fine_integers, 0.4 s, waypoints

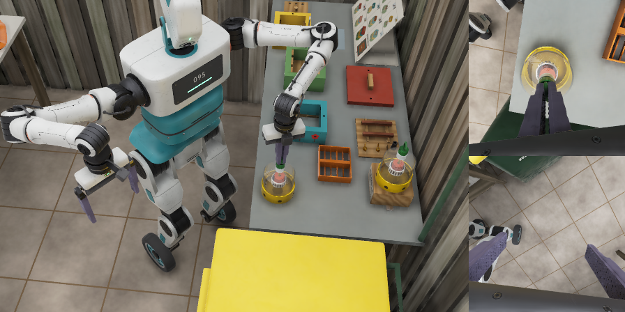R 318 -452 390, 0 0 -100, 0 -100 0, 128. L 415 113 181, 1 0 -100, 48 88 0, 6. Base. Camera 1113 -738 1549, -46 42 -78, 68 73 -1
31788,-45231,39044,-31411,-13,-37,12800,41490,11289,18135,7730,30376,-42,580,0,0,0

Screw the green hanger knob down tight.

31982,-45160,39047,-31418,-10,-2,12800,41254,11544,17027,8600,30262,1,119,-6,5,0
